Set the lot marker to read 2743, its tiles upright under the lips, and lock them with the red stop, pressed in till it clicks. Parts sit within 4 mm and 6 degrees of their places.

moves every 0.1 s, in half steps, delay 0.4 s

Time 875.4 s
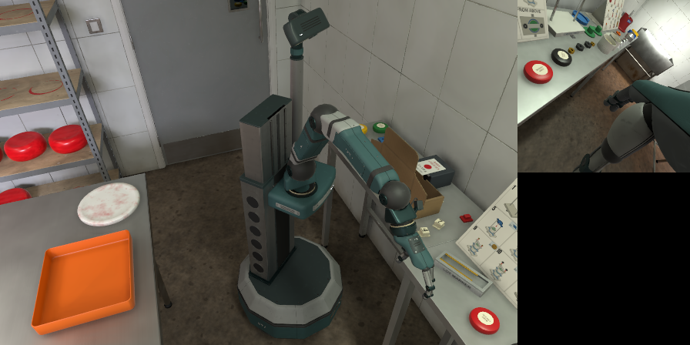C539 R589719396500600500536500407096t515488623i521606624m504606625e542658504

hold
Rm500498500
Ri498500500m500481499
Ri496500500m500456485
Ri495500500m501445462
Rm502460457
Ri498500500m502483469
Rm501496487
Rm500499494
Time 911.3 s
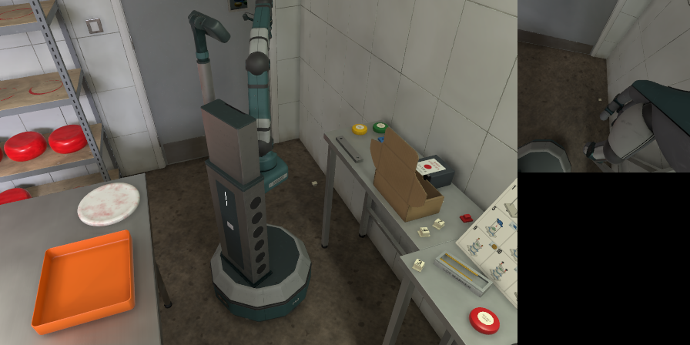C539 R488674690481590462528542586026t515518624i516575625m506544574e488650602

B500500584
B500500579
B500500575
B500500570
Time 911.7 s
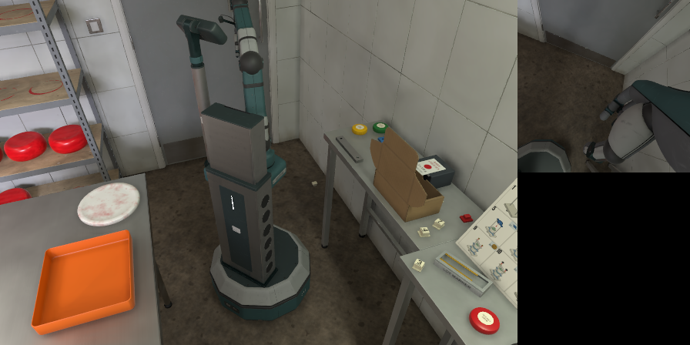C539 R459674689491590458506542590026t515518624i516575625m506544574e481650604

B500500565
B500500559
B500500551
B500500543
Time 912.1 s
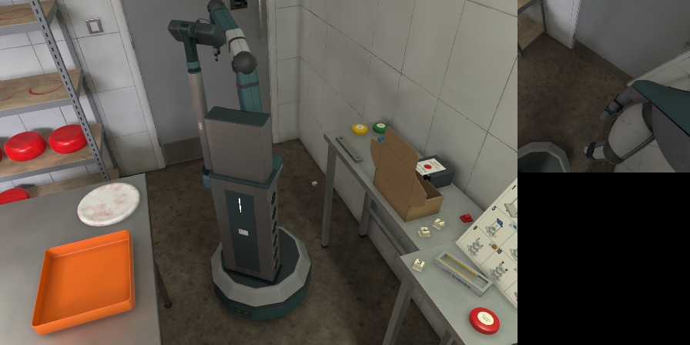C539 R434674682500590457485542589026t515518624i516575625m506544574e474650604

B500500535
R500500502 B500500527
R502500502 B500500519
B500500510
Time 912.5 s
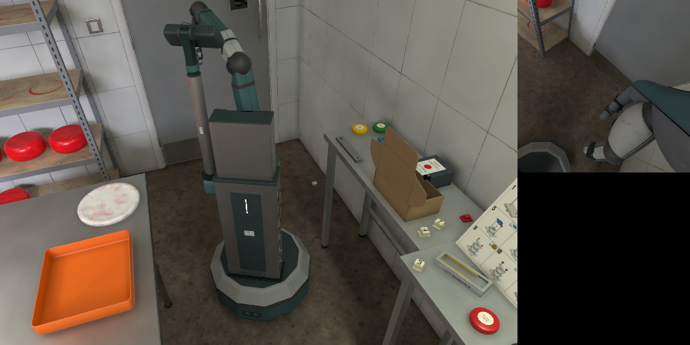C539 R417674674507590458471542586026t515518624i516575625m506544574e470650603

B502500503
B509500499
R500500502 B518500499
B528500499
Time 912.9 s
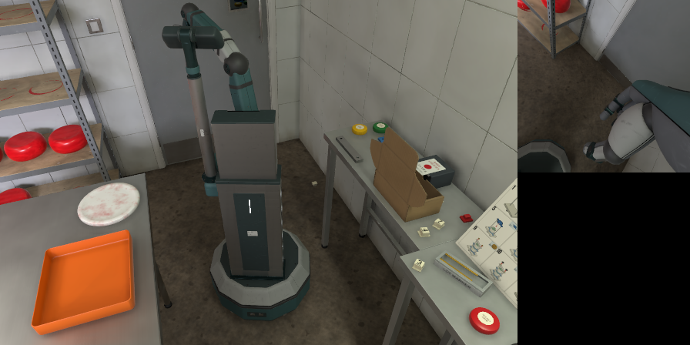C539 R411674669510590458465542584026t515518624i516575625m506544574e468650603

B537500500
B546500500
B553500500
B559500499
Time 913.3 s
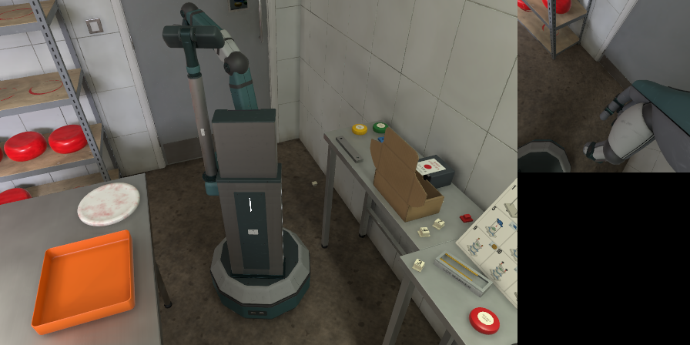C539 R411674674510590459465542584026t515518624i516575625m506544574e469650609

B564500499
B569500499
B572500500
B574500500
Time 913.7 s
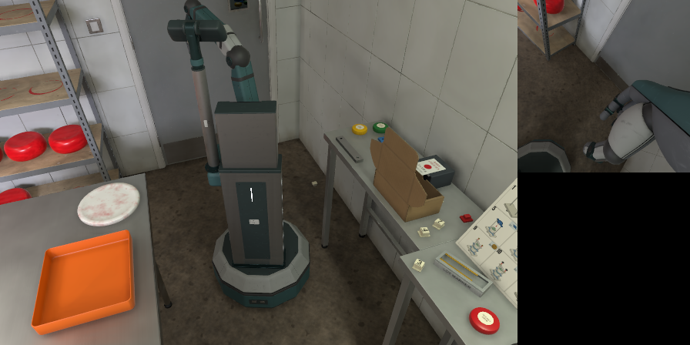C539 R413674693510590459465542584026t515518624i516575625m506544574e471650630

B574500499
B573500499
B571500499
B567500500
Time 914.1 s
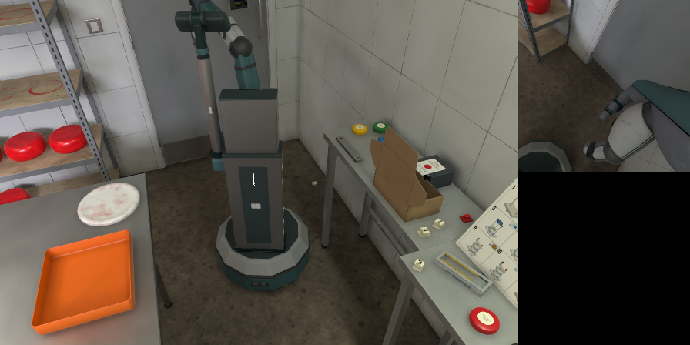C539 R415674722510590458465542584026t515518624i516575625m506544574e473650659

B563500500
B557500500
B550500499
B542500499
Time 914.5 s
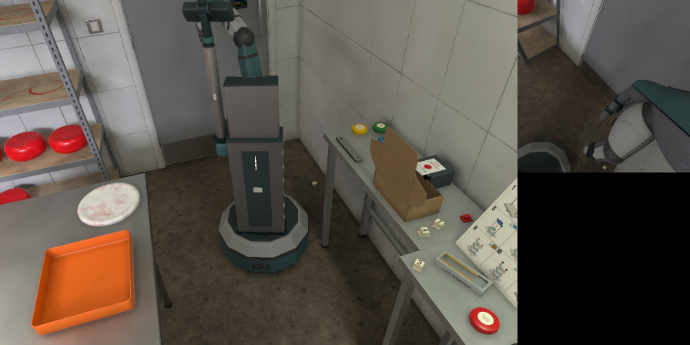C539 R418674752510590458465542584026t515518624i516575625m506544574e476650688

B534500500
B525500500
B516500500
hold
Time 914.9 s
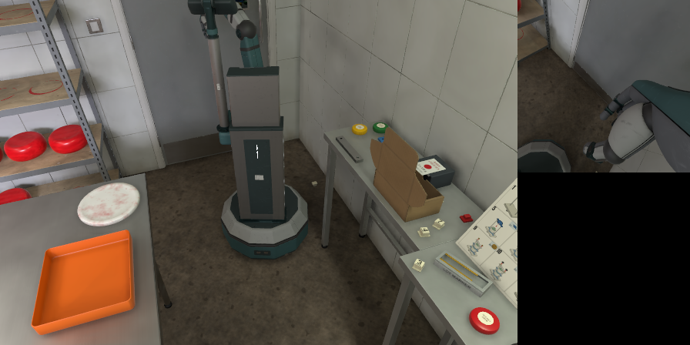C539 R420674774510590458465542584026t515518624i516575625m506544574e478650709

hold
hold
hold
hold
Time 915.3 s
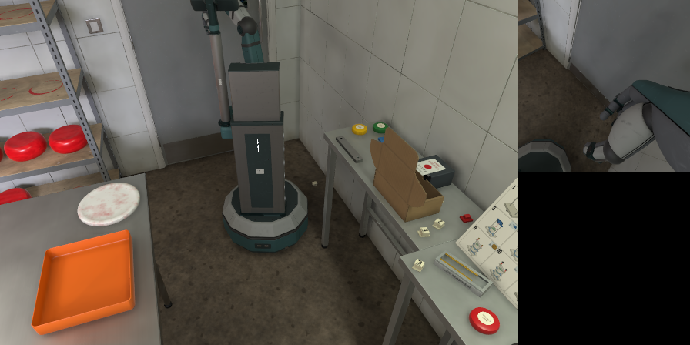C539 R421674784510590458466542584026t515518624i516575625m506544574e478650717

hold
hold
R500502500
R500510500e500512500
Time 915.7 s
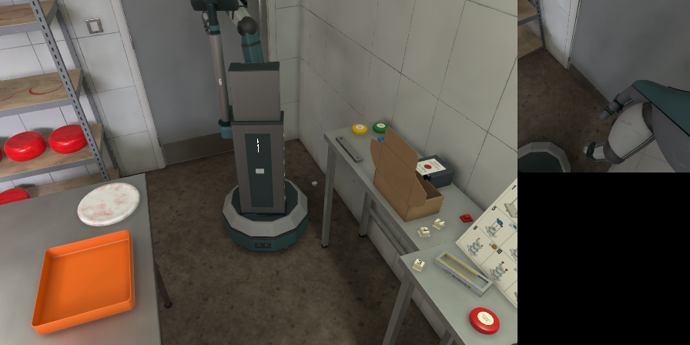C539 R421674783510590458465542584026t515518624i516575625m506544574e478650717

R500522500e500524500
R500534500e500536500
R500544500e502540500
R500554500e503544495
R500552500e502544498
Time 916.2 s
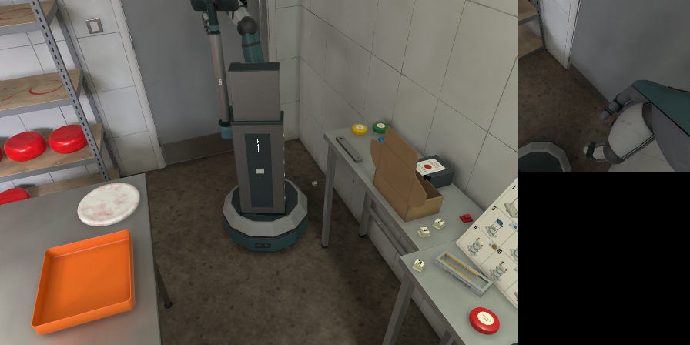C539 R421675783510590458465542584026t515518624i516575625m506544574e479652717

R500548500e502544498
R502544500e500544500
R502544500e500544500
R500544500e500544500
